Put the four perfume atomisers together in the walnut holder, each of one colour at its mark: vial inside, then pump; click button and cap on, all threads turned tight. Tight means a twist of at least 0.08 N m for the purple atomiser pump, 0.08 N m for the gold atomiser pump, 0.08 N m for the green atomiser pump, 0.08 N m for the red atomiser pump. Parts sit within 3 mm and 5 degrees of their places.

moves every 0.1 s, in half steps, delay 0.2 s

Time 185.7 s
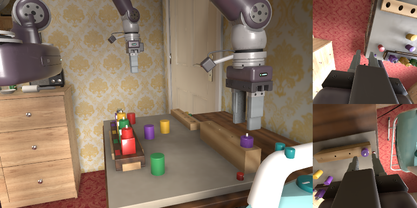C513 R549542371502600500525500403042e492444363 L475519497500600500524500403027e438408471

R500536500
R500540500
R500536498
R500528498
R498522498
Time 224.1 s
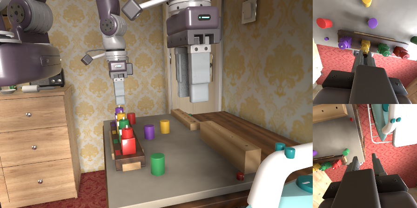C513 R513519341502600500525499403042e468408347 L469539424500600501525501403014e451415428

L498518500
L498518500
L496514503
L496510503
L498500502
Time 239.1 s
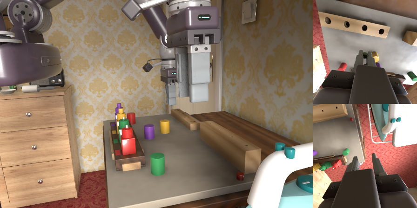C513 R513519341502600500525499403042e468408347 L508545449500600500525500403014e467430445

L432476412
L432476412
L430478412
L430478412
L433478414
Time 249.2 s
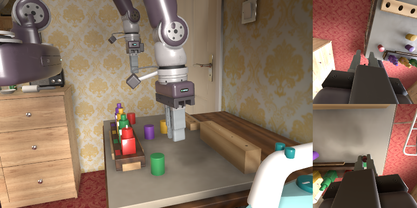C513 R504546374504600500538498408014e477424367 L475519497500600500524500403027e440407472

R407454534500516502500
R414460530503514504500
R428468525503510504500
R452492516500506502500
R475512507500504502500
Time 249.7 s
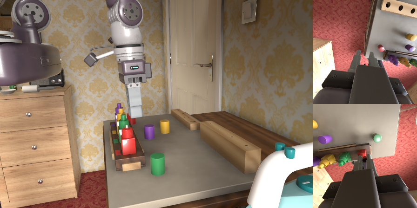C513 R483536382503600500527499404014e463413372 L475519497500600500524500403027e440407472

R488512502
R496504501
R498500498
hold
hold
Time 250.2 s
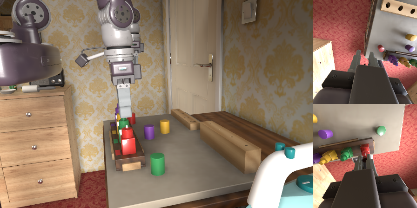C513 R479537384502600500524499403014e460413374 L475519497500600500524500403027e440407472

hold
R500512498
R499526496
R497526496
R500520498
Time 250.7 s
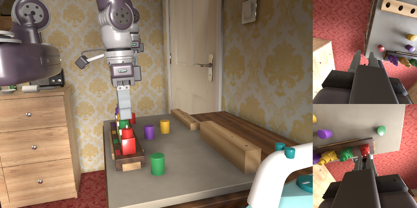C513 R478540384502600500524499403014e462415375 L475519497500600500524500403027e440407472

R498520498
R498520498
R498512498
hold
R497498496
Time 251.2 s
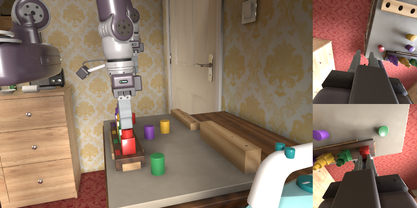C513 R479544384503600500524499403014e463419376 L475519497500600500524500403027e440407472

R497488496
R498486498
hold
hold
hold
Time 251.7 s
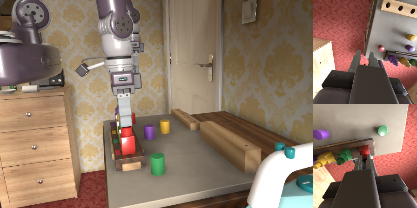C513 R478542384502600500524499403014e463417375 L475519497500600500524500403027e440407472

hold
hold
R500498498
hold
R500498498
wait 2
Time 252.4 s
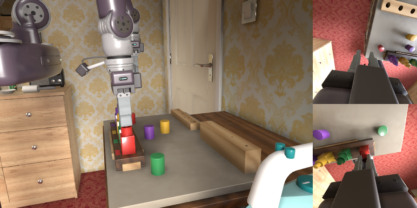C513 R479542383502600500524499403014e463417375 L475519497500600500524500403027e440407472

R500504498
R498510498
R498508498
R500502498500500500513
R498498498
R498498498
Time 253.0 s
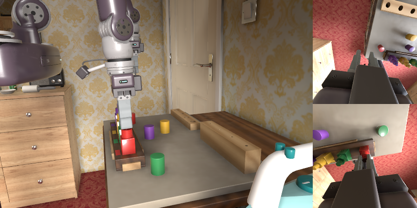C513 R479544384502600500524499403014e464419376 L475519497500600500524500403027e440407472

hold
R500494498
R503466495
R512440487500500500521
R540454467500504500500
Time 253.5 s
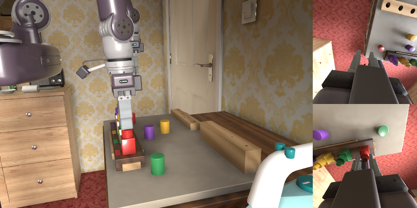C513 R479543383502600500524499403027e463416375 L475519497500600500524500403027e440407472

R570486446500510500500
R581520438500512500500
R574542444500510498500
R546562464498506498500
R517570484
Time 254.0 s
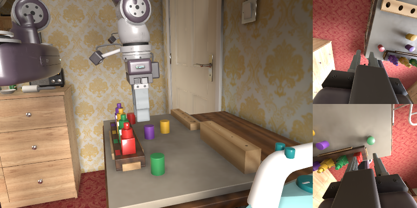C513 R493539373502600501518500402048e471417365 L475519497500600500524500403027e440407472

R503560493
R500542498
R498524498
hold
hold
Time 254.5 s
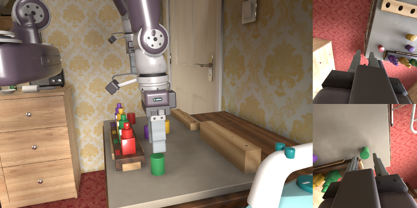C513 R497553370502600499516499401048e479428365 L475519497500600500524500403027e440407472

hold
R500520498
R500538500
R500540500
R500530500
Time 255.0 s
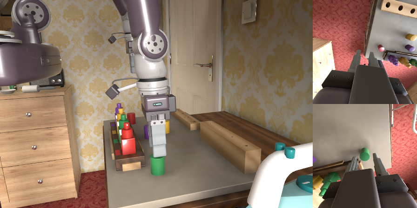C513 R498555369503600499516499401048e480431366 L475519497500600500524500403027e440407472

R498516498
R498504498
hold
R500498498500500500460
R500498498500500500460
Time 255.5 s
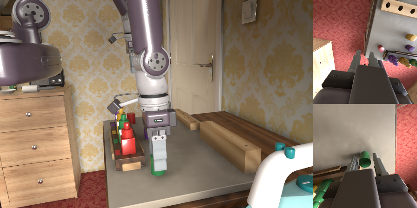C513 R498562370502600499516499401048e482437366 L475519497500600500524500403027e440407472

R498500498500500500467
hold
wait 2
R498470500
R498440500
R498422498
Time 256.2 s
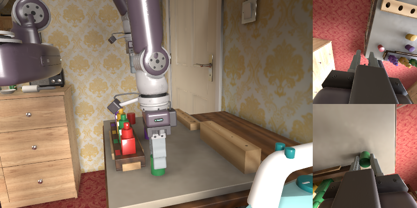C513 R498562369502600499516499401033e482437366 L475519497500600500524500403027e440407472

R496416501
R491416508
R486420519
R473430536500498502500
R460444553500496502500
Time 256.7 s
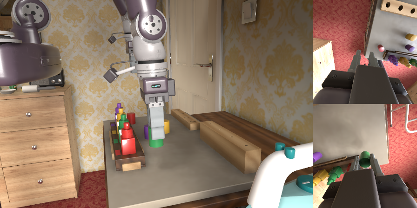C513 R497541371503600499516499401033e471416365 L475519497500600500524500403027e440407472

R449462570500494500500
R443478579502492502500
R440490584502494502500
R440494582502494502500
R444496573502494502500
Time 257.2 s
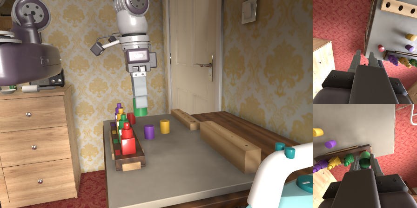C513 R486530388503600499521498402033e458409375 L475519497500600500524500403027e440407472

R453500559502494502500
R471512537
R485520517
R495516505
hold
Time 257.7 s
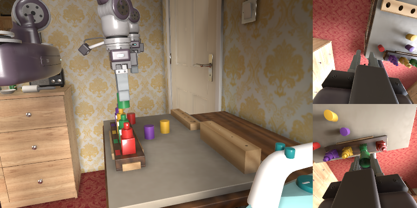C513 R475531402503600499525498403032e453410383 L475519497500600500524500403027e440407472

hold
hold
hold
R498514498
R497528496
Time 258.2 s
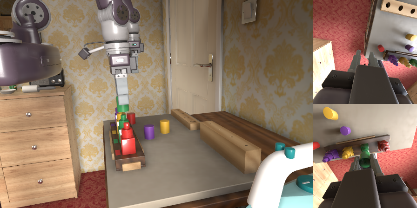C513 R475533403503600500525499403032e454411384 L475519497500600500524500403027e440407472

R497530496
R497524496
R498520498
R498518498
R500520498
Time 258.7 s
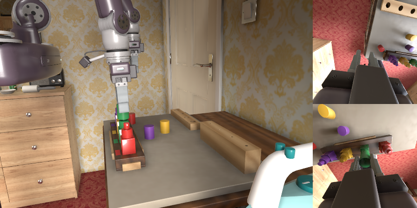C513 R474539403503600500525499403032e457416387 L475519497500600500524500403027e440407472

R500524498
R498524498
R498520498
R497514496
R497512496
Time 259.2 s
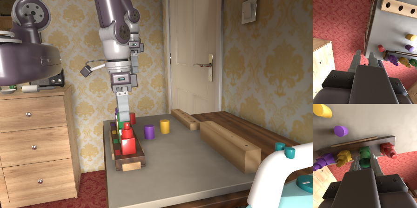C513 R474545403503600500525499403033e459421389 L475519497500600500524500403027e440407472

R499500496
R499490496
R497488496
R498490498
hold
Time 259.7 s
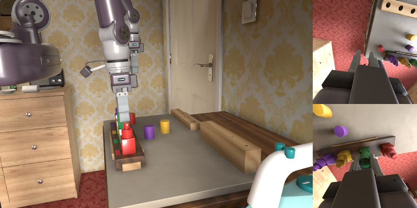C513 R475545403503600500525499403032e459420389 L475519497500600500524500403027e440407472

hold
hold
R498504498
R497510496
hold
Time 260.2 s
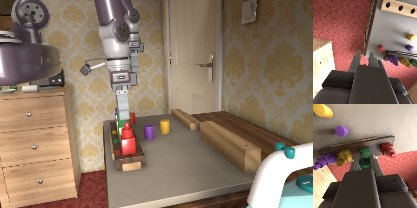C513 R474544403503600500525499403032e458420389 L475519497500600500524500403027e440407472

R497500496500500502516
hold
R500500498500500500500
hold
R500492498 L499502494500500500521
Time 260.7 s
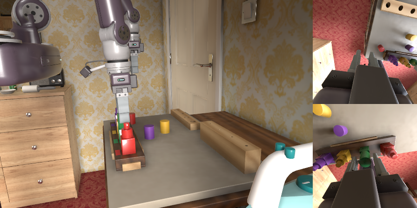C513 R474545403502600500525499403048e459421389 L475519497500600500524500403027e440407472

R500462498 L496524472
R504434491 L493548448
R522438459 L491564430
R544456425 L492572422
R558470406 L493576418
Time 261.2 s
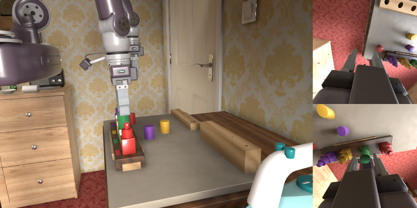C513 R476536402503600500525500403048e457412383 L474526490500600500524500403048e444411470

R561474403 L491576420
R559476402 L491570430
R557474402 L492562444
R557474402 L495550464
R559474404 L497538484
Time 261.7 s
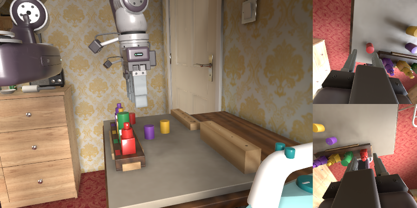C513 R491528378502600501525501403048e462407365 L472547471499600500524500403048e456423463

R559474404 L497522495
R557474404
R553478411
R545480421
R534484440
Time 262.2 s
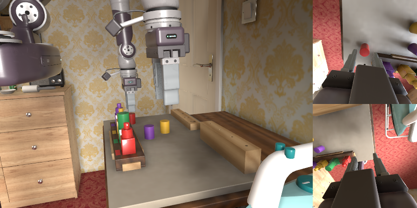C513 R506522353502600501525501403048e467407351 L472554467500600500524500403048e459428463

R525486456
R513492477
hold
hold
hold
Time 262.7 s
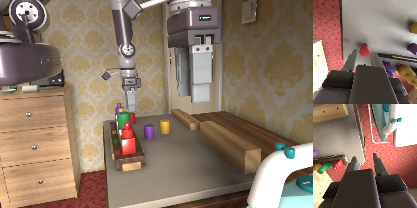C513 R514519341502600501525500403048e469408346 L472554467500600500524500403048e459428463

R498498498
L498502500
L498520500
L498538500
L498540500
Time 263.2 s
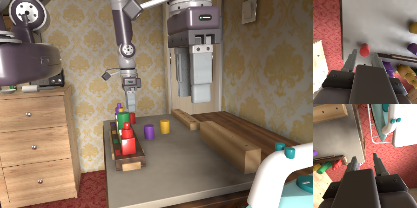C513 R514519341503600500525500403048e469408346 L472554467500600500524500403048e459430463

L498532500
L498516500
hold
L498498498
R498498500 L498498498500500500460
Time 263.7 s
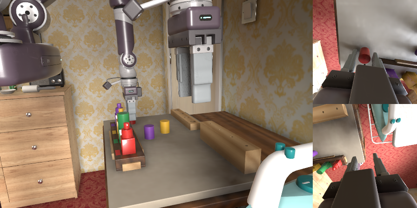C513 R514519341503600500525500403048e469408346 L472562467500600500524500403048e462436464

L498498500500500500460
L498498500500500500460
L498500500500500500490
L498500500500500500490
L498498500500500500490
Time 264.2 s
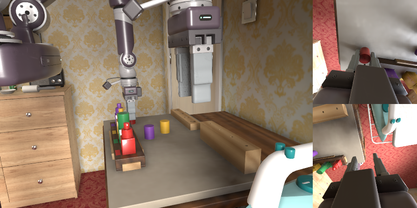C513 R514519341503600500525500403048e469408346 L472562467499600500524500403033e462436464

hold
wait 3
L498466500
L498434500
L498416498
L499412494
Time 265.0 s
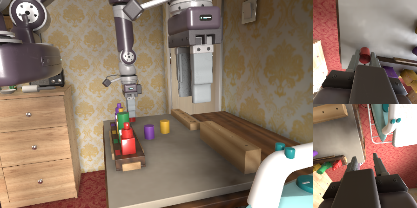C513 R514519341502600500525500403048e469408346 L472556467500600500524500403033e459430463

L501412484
L501420467
L504434442
L505450419
L508470402
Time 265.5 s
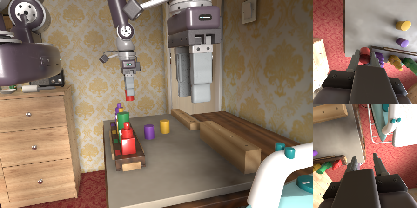C513 R514519341502600500525500403048e469408346 L473535460500600501524501403033e449412455

L508488392
L509496388
L509496388
L507496388496500499500
L507496388
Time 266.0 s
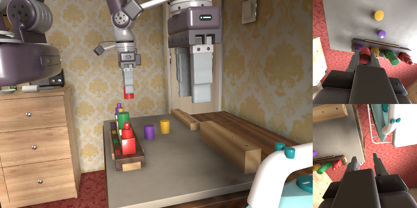C513 R514519341503600500525500403048e469408347 L475531436499600502524502403033e448409440

L507496388
L507498386
L507498388
L507498390
L506496401
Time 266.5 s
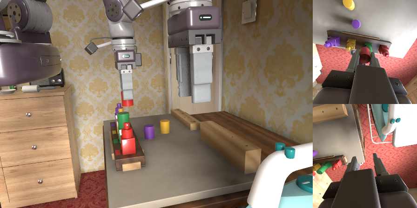C513 R514519341503600500525500403048e469408347 L478530406500600501524501403033e447412422

L503500418
L501510449
L501522475
L500516490
hold
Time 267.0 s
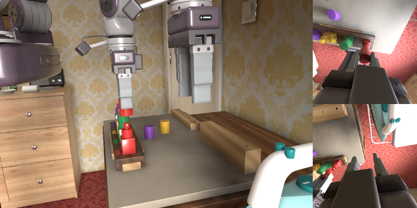C513 R514519341503600500525500403048e469408347 L480532385500600501524501403033e447418408

L496500501
hold
hold
hold
hold
hold
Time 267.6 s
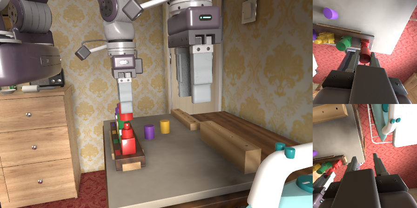C513 R514519341503600500525500403048e469408347 L480533385500600500524500403033e448419408

L498498502
L497498505
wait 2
L498498500
hold
L498506500
L498520500
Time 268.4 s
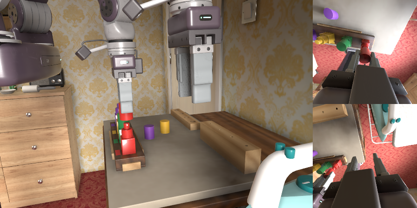C513 R514519341503600500525500403048e469408347 L480533385500600500524500403033e448419408

L498528500
L496526501
L496520503
L498518502
L498518500
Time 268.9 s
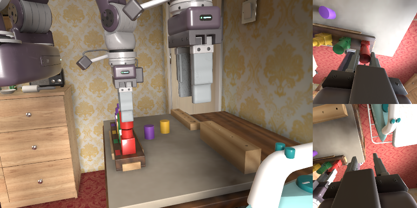C513 R514519341503600500525500403048e469408347 L480539385500600500524500403033e449423407

L496524503500500500500
L498524502
L498522502
L498516500
hold
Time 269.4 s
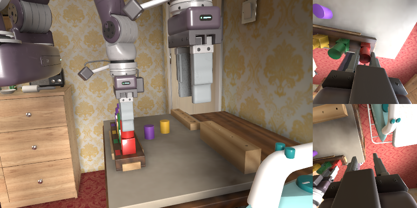C513 R514519341503600500525500403048e469408347 L480545385499600500524500403033e452427405

L498506502
L498494502
L498488502
L498488500
hold
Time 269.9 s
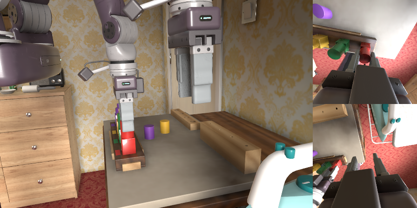C513 R514519341502600500525500403048e469408346 L480545385499600500524500403033e452427405

hold
hold
hold
L498504502
L496508503
L496506501
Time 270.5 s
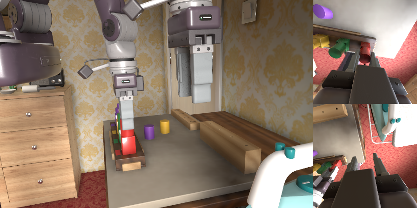C513 R514519341503600500525500403048e469408347 L480544385500600500524500403033e451426405

L498500500500500500515
hold
hold
hold
L498494500
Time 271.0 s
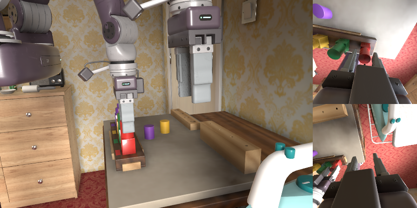C513 R514519341503600500525500403048e469408347 L480545385499600500524500403048e452427405

L496466501
L499438506
L511440530
L525462560
L538492582500500500500
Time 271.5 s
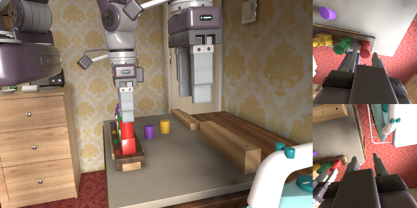C513 R514519341502600500525500403048e469408347 L480537386500600500524500403048e449422407

L542514593
L543522599
L543524599
L543524599
L544524601
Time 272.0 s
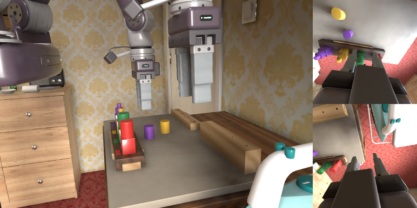C513 R514519341503600500525500403048e469408347 L492538411499600499524499403048e457422423

L544524601
L541526596
L532534575
L521542553
L510544527
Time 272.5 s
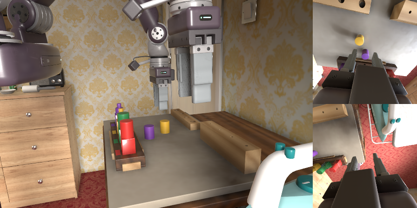C513 R514519341503600500525500403048e469408346 L503546435499600499524499403048e466430438

L502538510
L498522502
hold
hold
hold
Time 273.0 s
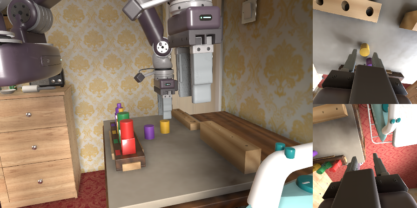C513 R514519341503600500525500403048e468408346 L505553438499600499524500403048e469437440

L498520500
L498540500
L498542500
L498530502
L496516501
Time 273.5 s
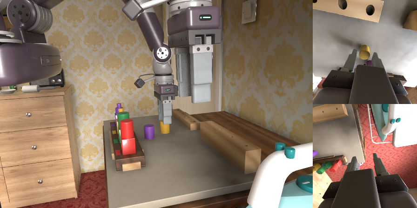C513 R514519341503600500525500403048e469408346 L505560438499600500524500403048e471442440

hold
hold
L498496502502500500460
L498498502500500500460
L498498500500500500464
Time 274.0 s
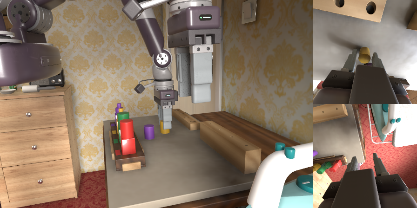C513 R514519341503600500525500403048e468408346 L505562438499600500524500403048e471444440

hold
hold
hold
L491466498
L482434494
